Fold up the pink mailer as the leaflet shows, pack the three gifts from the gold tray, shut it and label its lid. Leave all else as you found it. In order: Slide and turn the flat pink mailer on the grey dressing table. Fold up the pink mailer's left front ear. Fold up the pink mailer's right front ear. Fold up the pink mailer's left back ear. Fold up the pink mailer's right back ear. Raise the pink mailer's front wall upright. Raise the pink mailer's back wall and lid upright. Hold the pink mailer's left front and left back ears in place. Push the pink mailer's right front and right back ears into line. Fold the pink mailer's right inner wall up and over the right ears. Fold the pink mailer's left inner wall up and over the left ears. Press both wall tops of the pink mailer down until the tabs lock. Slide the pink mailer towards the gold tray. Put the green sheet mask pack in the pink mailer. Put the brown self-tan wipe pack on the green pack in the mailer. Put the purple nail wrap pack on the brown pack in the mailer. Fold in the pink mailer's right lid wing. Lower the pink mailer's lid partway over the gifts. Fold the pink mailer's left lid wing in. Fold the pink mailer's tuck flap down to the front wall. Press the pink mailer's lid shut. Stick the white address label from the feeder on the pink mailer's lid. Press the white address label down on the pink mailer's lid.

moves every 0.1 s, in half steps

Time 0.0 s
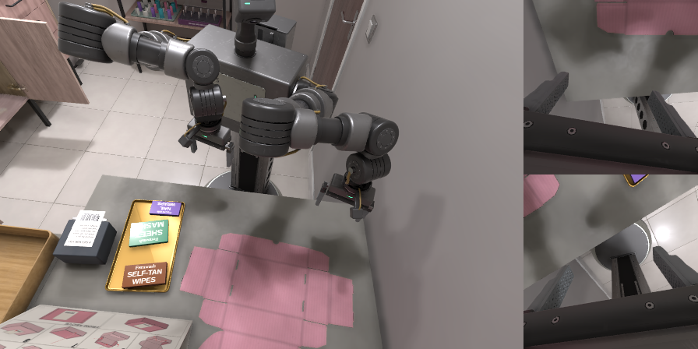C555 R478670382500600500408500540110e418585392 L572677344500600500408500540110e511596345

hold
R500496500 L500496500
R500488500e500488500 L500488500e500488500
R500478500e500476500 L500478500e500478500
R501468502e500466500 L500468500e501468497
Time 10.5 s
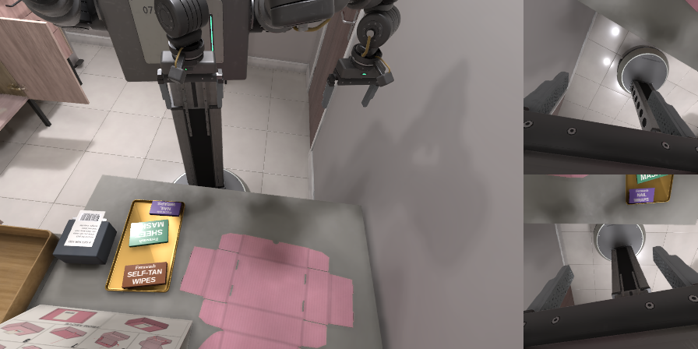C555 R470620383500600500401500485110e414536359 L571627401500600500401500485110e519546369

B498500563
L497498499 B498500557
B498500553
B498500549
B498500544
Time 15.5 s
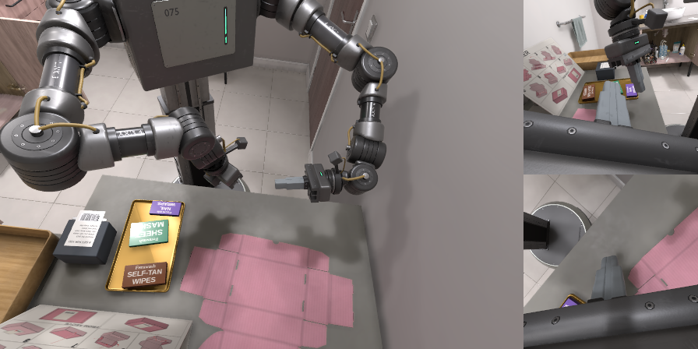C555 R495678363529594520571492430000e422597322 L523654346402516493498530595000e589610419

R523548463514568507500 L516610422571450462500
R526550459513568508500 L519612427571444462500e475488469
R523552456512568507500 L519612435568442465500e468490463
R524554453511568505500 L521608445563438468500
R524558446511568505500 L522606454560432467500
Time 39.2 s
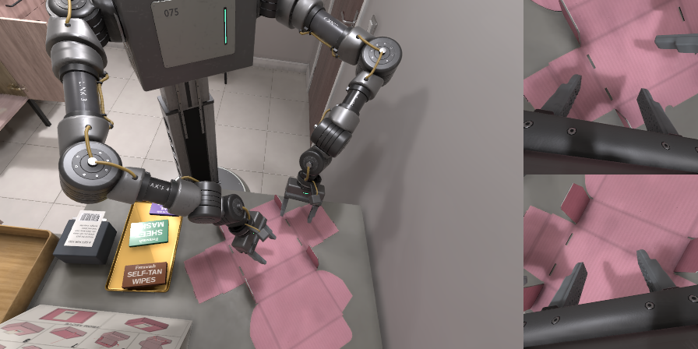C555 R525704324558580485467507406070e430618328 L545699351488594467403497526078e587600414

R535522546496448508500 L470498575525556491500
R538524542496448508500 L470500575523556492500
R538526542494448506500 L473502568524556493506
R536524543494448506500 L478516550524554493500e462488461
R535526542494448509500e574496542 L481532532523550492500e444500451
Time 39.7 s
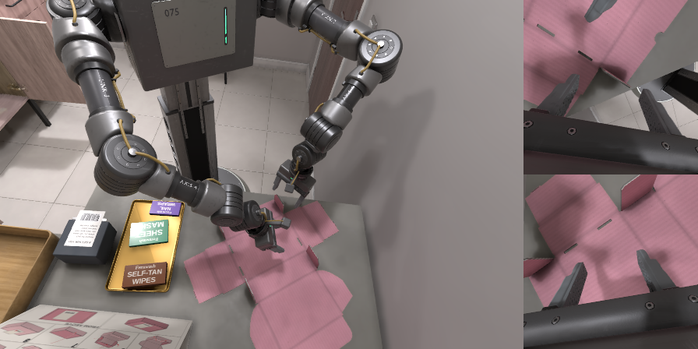C555 R535711336554584510515502401070e445618334 L538700368486599495428493569084e582594408

R534526540494448509500e583498553 L484554513523552492500e430524441
R533524538494450506500e579504558 L488564501522550493500e426550446
R519516526498470504500 L493544497514532496500e451544470
R508504509
hold
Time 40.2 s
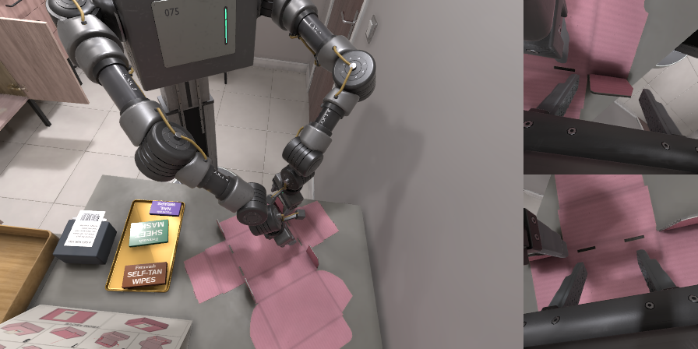C555 R542715343544587524547500411070e460619344 L536711370492599514454484587084e568602398

L497498499
R498500501500500500500
hold
R502506499 L500502500496500498500
R502514499 L500506500488500493500
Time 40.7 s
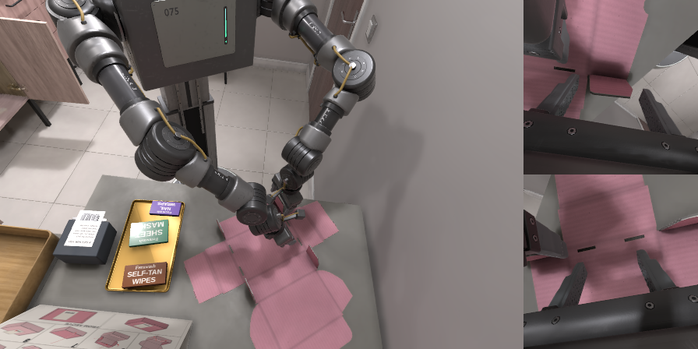C555 R542716343544587523546500411070e461619345 L536711370493599513454486588084e568602399

R501520502499498498500 L500510500483500489500
R498522501 L500510500481500489500e517520515
R500524500 L503514498492500496500e509528511
R502526499 L507522496514500507500
R501522502 L507518488521500510500
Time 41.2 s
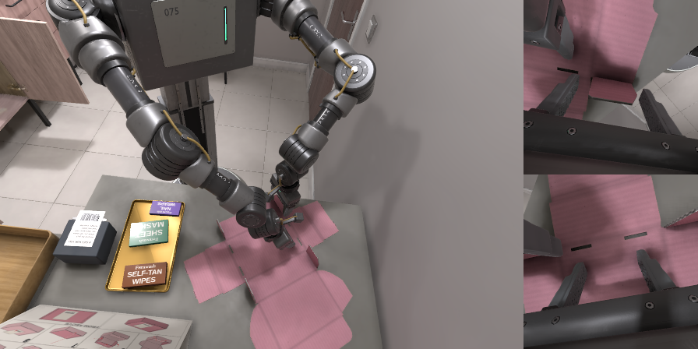C555 R542721343545586524547500412070e462624348 L536715369497600507454492588084e569606400

L506506484512500507500
L510494479
L514484478497500499500
L518478473493498497500
L521474467492498496500
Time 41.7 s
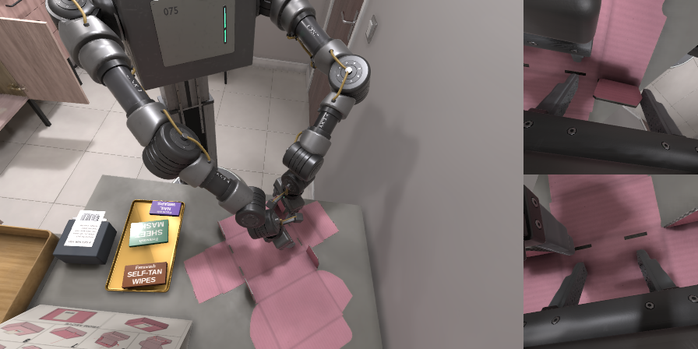C555 R542721343545586524547500412070e462625349 L538713366494599512454487588085e567606399

L522474461491500494500
L525478455488500493500
L527484453488500493500
L528490452488500493500
L528498452488500493500
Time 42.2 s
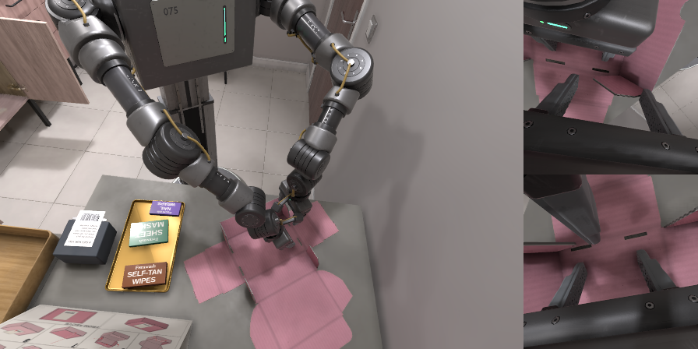C555 R542721343545586524547500412070e462625349 L542706357498600505453494588085e566601397

L527506453489500495500
L526514456491500497500
L524522457
R487496494499500503460 L519524468
R463460488499500503460 L511520483
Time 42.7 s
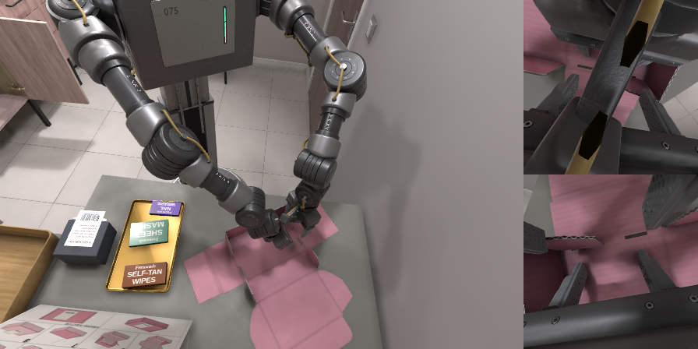C555 R541721343544586524547500412070e461624347 L548707347499600501453498588084e562603395

R449424481499500498460
R442410481499500498461
R447422492e438426443
R457444507
R459470529
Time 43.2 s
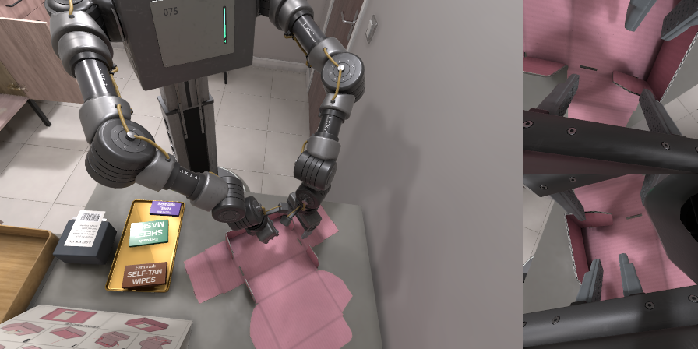C555 R527702341545586523547499412024e444606331 L548707346499600502453498589084e561603395

R459488551
R468506557
R488524547
R510544534
R529564526
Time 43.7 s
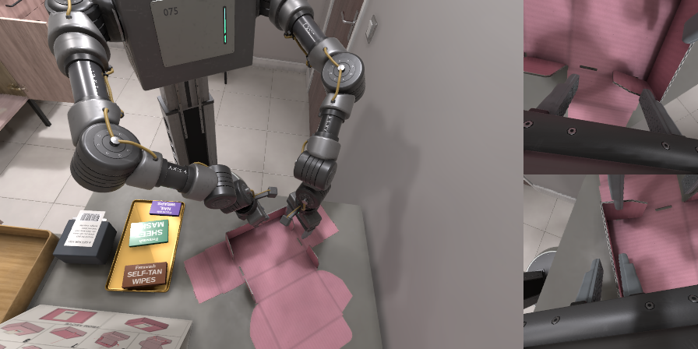C555 R521704353545586523547499412024e440609329 L548707346500600502453498589084e561603395

R531560518501500502476e539542529
R517532508
R507508500
R499504503
R499506503 L509502496492500496500
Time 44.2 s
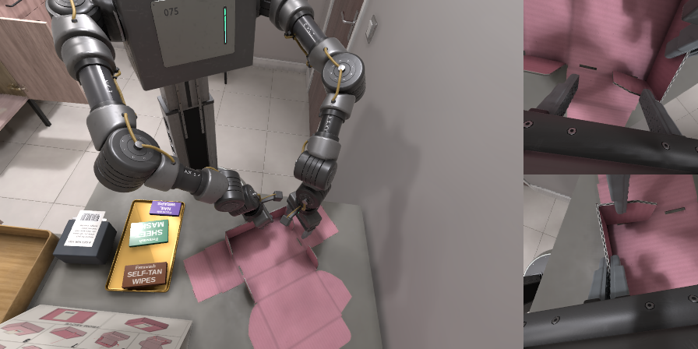C555 R526713356545587523546500411003e446615333 L548707346499600502454498589084e561603395

L520478494489500495500e525472509
L534466475486498493500e522466507
L541472449486500493500e498482497
L545490427487500492500
L548498410487500492500
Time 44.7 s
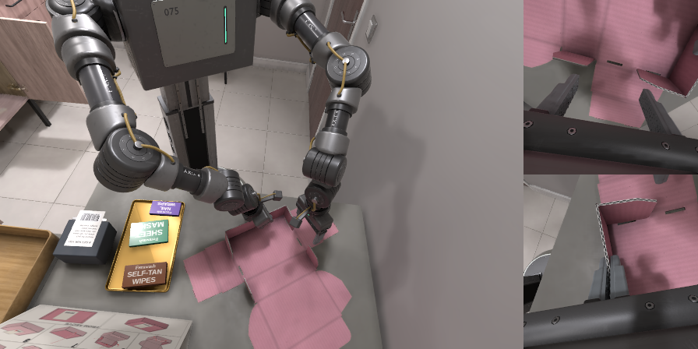C555 R526713356545586523546499411002e445615333 L556701337505600492453509588084e562599394

L540510419486500493500e448546479
L524524446488500493500e456554491
L508544473489500495500e469556497
L496566483489500495500e469560504
L492562491491500494500
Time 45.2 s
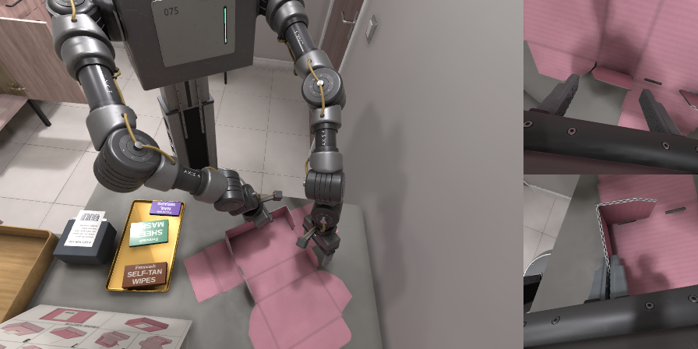C555 R526713356545586523546499411002e445615333 L561710324510598482454521586084e550613392

L495534496
L499508498
hold
hold
L499512503502500503500
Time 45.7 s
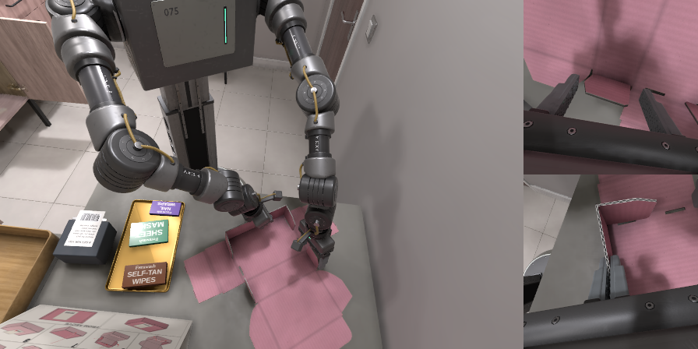C555 R526713356545586523547499411002e445615333 L560714324512597480455523586084e548616392

L497522507503502505500
L493518514
L492502520501500502500
L489490524504500502500
L487484528507500503500
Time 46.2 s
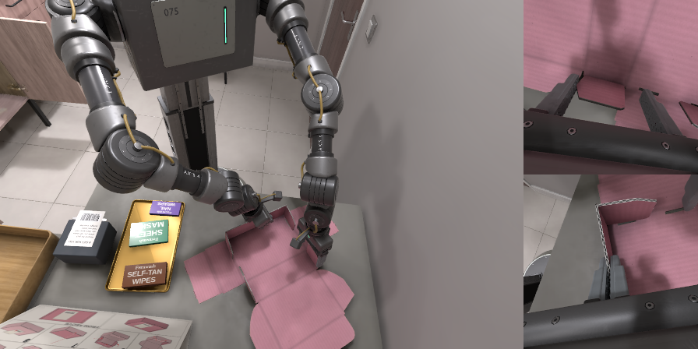C555 R526713356545586523547500412002e445615333 L559715326509598481455521587085e552615393

L483480533508500504500
L479476538512500507500
L477476544517500511500
L474480548522500512500
L475486550525500512500
